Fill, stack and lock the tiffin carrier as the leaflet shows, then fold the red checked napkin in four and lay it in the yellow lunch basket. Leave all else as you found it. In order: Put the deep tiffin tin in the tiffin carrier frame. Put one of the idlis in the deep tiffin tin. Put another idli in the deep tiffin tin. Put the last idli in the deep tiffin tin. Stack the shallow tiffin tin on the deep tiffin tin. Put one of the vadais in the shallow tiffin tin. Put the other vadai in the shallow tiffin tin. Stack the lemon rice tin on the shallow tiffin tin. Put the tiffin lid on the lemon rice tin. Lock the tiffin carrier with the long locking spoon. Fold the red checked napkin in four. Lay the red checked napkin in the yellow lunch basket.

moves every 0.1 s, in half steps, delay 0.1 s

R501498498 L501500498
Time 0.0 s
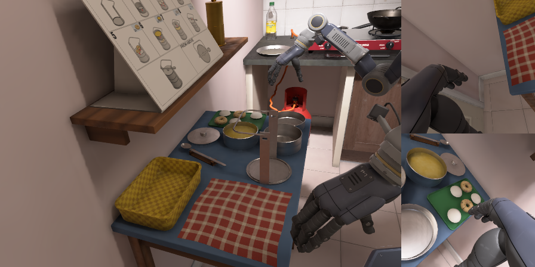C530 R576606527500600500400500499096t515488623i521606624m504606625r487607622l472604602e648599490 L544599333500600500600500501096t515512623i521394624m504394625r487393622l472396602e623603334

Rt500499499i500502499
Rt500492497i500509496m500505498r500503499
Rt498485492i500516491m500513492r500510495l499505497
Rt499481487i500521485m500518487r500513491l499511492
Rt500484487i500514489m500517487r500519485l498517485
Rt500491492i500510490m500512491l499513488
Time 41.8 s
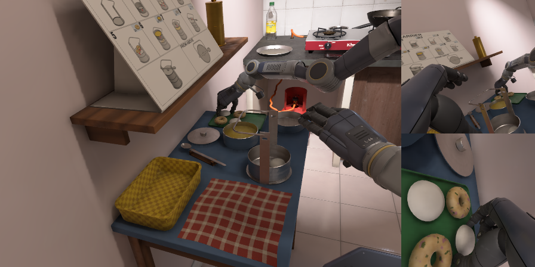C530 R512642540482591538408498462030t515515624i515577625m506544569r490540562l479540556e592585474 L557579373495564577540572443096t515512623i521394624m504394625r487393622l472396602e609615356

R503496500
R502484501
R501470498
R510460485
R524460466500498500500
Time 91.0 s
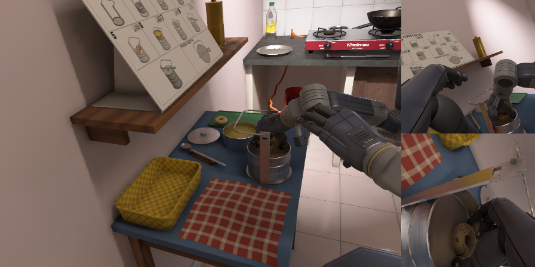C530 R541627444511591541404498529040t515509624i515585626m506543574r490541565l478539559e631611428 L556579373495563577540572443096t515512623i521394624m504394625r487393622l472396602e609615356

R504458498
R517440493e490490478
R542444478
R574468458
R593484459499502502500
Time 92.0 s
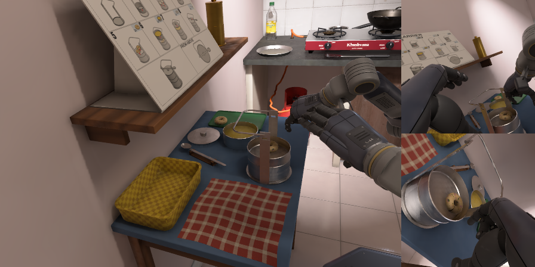C530 R566613442509594534406496535040t515509624i515585626m506543574r490541566l478539559e642614436 L557579373495563577540572443096t515512623i521394624m504394625r487393622l472396602e609615356

R517502612485516511500
R511504613485516511500
R495508610484516513500
R472514606484516513500
R452520596485516511500e434494448
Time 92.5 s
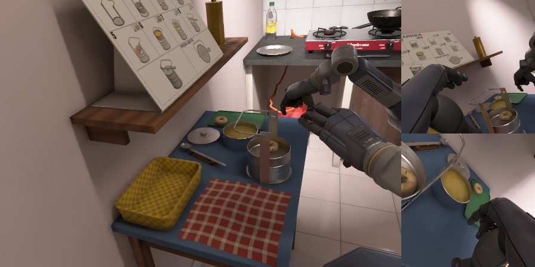C530 R568614472503598518413493550040t515509624i515585626m506543574r490541566l478539559e649615445 L557579373495563577540572443096t515512623i521394624m504394625r487393622l472396602e609615356

R432522581487516509500e405484442
R420524568487514509500e396474455
R415524564488514511500e399468476
R417526563488514511500e404466491
R417524563489512509500
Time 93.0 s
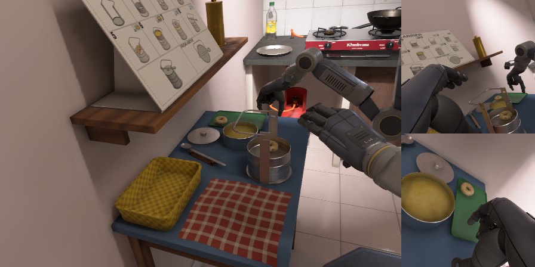C530 R549621494496600504422494563040t515509624i515585626m506543574r490541566l478539559e624610434 L556579373495563577540572443096t515512623i521394624m504394625r487393622l472396602e609615356

R415524561489512509500
R415524561489514509500
R415524561489514509500
R415524561490512512500
R418524561491512511500
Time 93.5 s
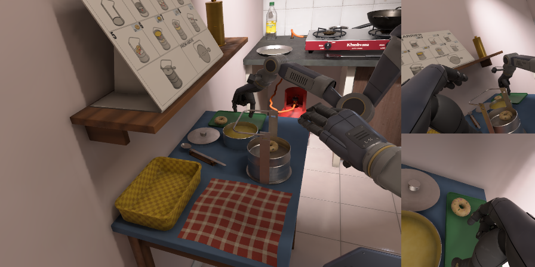C530 R526628511487599493431496573040t515509624i515585626m506543574r490541566l478539559e601599440 L556579373495563577540572443096t515512623i521394624m504394625r487393622l472396602e609615356

R423522555491512508500
R436514543492508506500e457452553
R457508529495506506500e473464537
R475504513
hold
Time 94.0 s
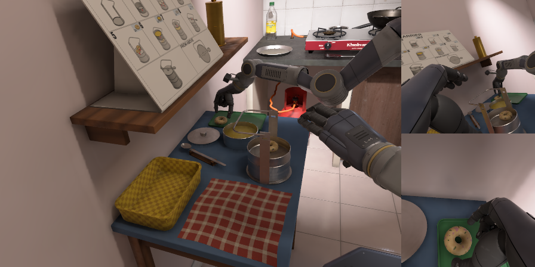C530 R508633525479597485439499579040t515509624i515585626m506543574r490541566l478539559e588586455 L556579373495563577540572443096t515512623i521394624m504394625r487393622l472396602e609616356

R500498497502500501500
hold
hold
hold
hold
R500498497
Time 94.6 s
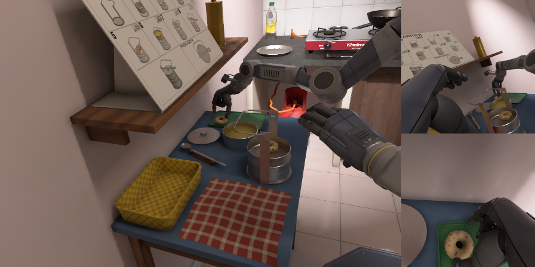C530 R507634525479597486439498579040t515509624i515585626m506543574r490541566l478539559e588586456 L557579373495563577540572443096t515512623i521394624m504394625r487393622l472396602e609615356

hold
hold
hold
R503504500t500496500i500504500
R503514500
R503526500t500497500
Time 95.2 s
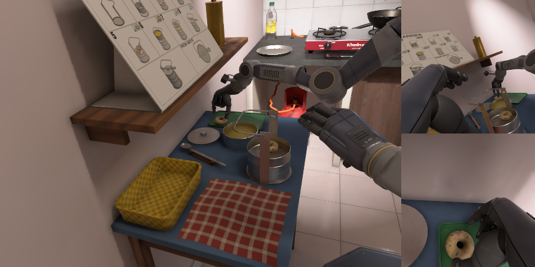C530 R507634525479597486439498579041t515508624i515586626m506543574r490541566l478539559e588586456 L557579373495563577540572443096t515512623i521394624m504394625r487393622l472396602e609615356

R503532500
R503526500
R501518498
R503508500
hold
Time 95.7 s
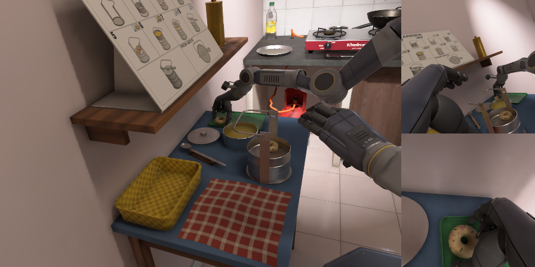C530 R507641525479597486439498579046t515505624i515588626m506543574r490541566l478539559e589587457 L557579373495563577540572443096t515512623i521394624m504394625r487393622l472396602e609615356

R503498500
hold
Rt500505500i500497500
Rt500513500i500489500
Ri500489500
Rt500511500i500489500
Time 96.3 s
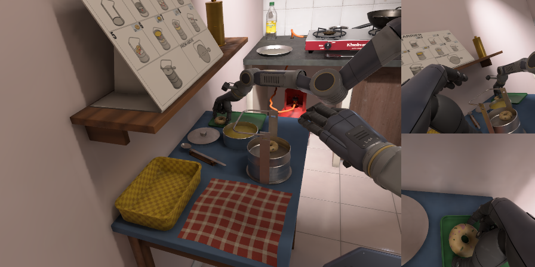C530 R507642525479597486439498579034t515513624i515582626m506543574r490541566l478539559e590587457 L557579373495563577540572443096t515512623i521394624m504394625r487393622l472396602e609615356

Rt500499500i500498500
Rt500502500i501495500m500500498r500500498l501500498
Ri501496499m501500497r500500497
Rt501506499i501495499m501500497l501500497
Rm500500497r500500497
Ri500495500m500500497r500500497l500501498
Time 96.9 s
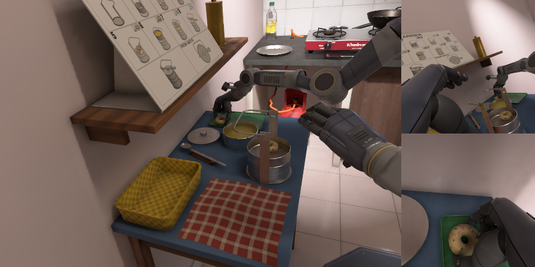C530 R507642525479597486439498579033t515513625i515579625m507543571r490541563l479539557e590587457 L557579373495563577540572443096t515512623i521394624m504394625r487393622l472396602e609615356

Rt500505500
R501496498m500501498r499501498l500501499
R500484500
R502470501
R515458489500498500500
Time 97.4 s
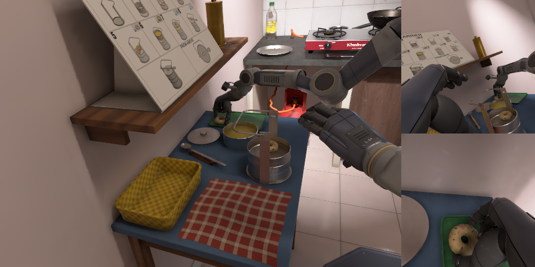C530 R507640525479597486439498579033t515514624i515579626m506544567r490541560l479540555e589587457 L557579373495563577540572443096t515512623i521394624m504394625r487393622l472396602e609615356

R532452469500496500500
R553460451500494500500
R568468437500492500500e538538435
R576472431498490499500
R576468431498490499500
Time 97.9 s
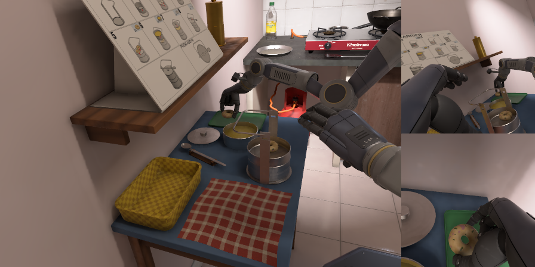C530 R517630516479597485436498577033t515514624i515579626m506544567r490541560l479540555e595593445 L557579373495563577540572443096t515512623i521394624m504394625r487393622l472396602e609615356

R574468432498490499500
R573468431497490500500
R574468432497490500500e560532467
R576466431498490499500e563530473
R576466431498490499500e567530481
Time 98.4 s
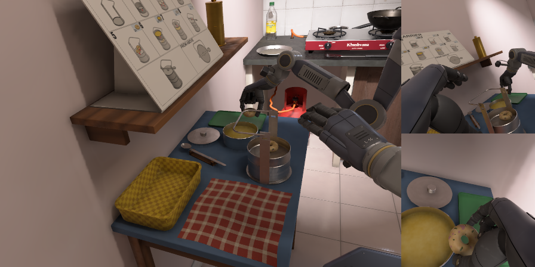C530 R536621497480596483429497571033t515514624i515579626m506544567r490541560l479540555e611604433 L557579373495563577540572443096t515512623i521394624m504394625r487393622l472396602e609615356

R574468432498490499500e570528492
R571470430498490499500e574526500
R567470423498490499500
R555474412498490499500
R544478406498490499500
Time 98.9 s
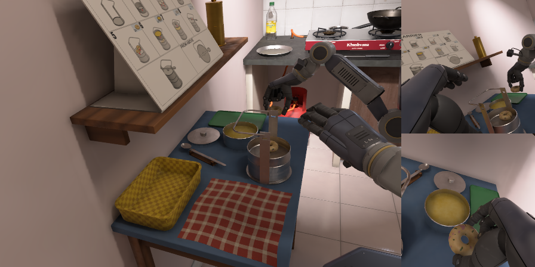C530 R555612477481597482423497564033t515514624i515579626m506544567r490541560l479540555e632612432 L557579373495563577540572443096t515512623i521394624m504394625r487393622l472396602e609615356

R531484400498488499500
R521488396498488499500
R515490394498490499500
R508492393498490499500
R490498396498486499500
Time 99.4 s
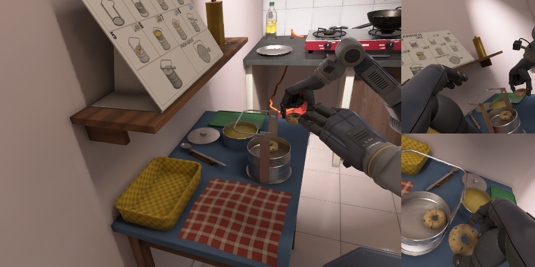C530 R563608449484597480417498556033t515514624i515579626m506544567r490541560l479540555e647615440 L556579373495564577540572443096t515512623i521394624m504394625r487393622l472396602e609615356

R467506403498484499500e482492447
R437518432500484500500e471486435
R412528464499484502500
R407532494499486502500
R417530510499488502500t499505499l500500499
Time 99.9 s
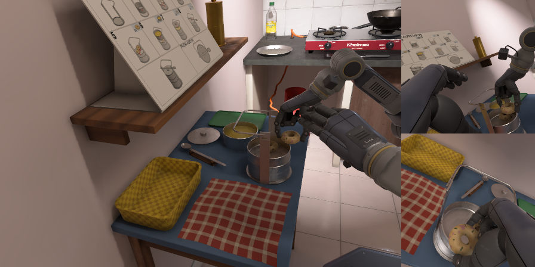C530 R550611428487597477410499544033t515514624i515579626m506544567r490541560l479540555e641612428 L557579373495563577540572443096t515512623i521394624m504394625r487393622l472396602e609615356

R443522514500492503500
R465512510500496503500
R486504507
R497500503
hold
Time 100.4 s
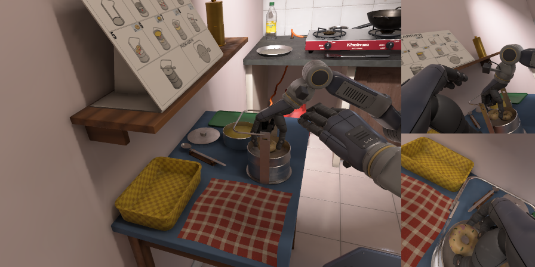C530 R536616429489597476407498538033t514514624i515579626m506544567r490541560l478540554e632609423 L556579373495563577540572443096t515512623i521394624m504394625r487393622l472396602e609615356

hold
hold
hold
R503498503
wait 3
R504510501
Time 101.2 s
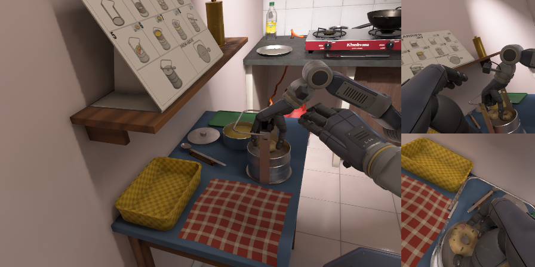C530 R536616430488596476407498538033t514514624i515579626m506544567r490541560l478540554e632609423 L556579373495563577540572443096t515512623i521394624m504394625r487393622l472396602e609615356

R504524501
R504536501
R503542503500498500500
R503536503
R502524501
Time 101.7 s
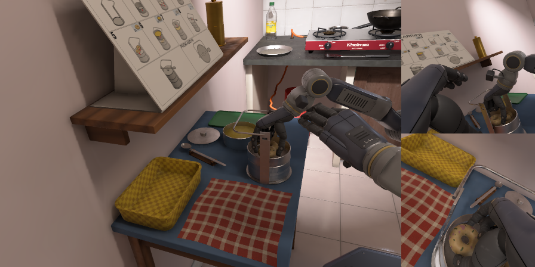C530 R536624430489597476407498537033t514514624i515579626m506544567r490541560l478540554e636611427 L556579373495563577540572443096t515512623i521394624m504394625r487393622l472396602e609615356

R502512501
hold
R503498500
Rt501505500
hold
hold
